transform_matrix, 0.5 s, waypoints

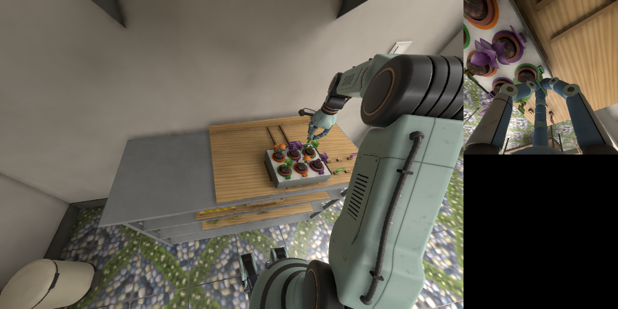R 489 -256 145, 2 1 -100, 52 -86 0, 0, tips 0 -7 146, 8 4 147, -6 3 146. Base. Camera 48 198 668, 60 -10 -79, -16 -99 0
matrix: 0.856 0.516 0.020 0.489 0.516 -0.856 0.010 -0.256 0.022 0.002 -1.000 0.145; gripper: 0.000; thumb: 0.000 -0.007 0.146; index: 0.008 0.004 0.147; middle: -0.006 0.003 0.146
base: 0.000 0.000 0.000

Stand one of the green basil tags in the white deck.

matrix: 0.856 0.516 0.024 0.489 0.516 -0.856 0.009 -0.255 0.025 0.004 -1.000 0.133; thumb: 0.000 0.002 0.141; index: -0.007 -0.004 0.138; middle: 0.007 -0.004 0.138
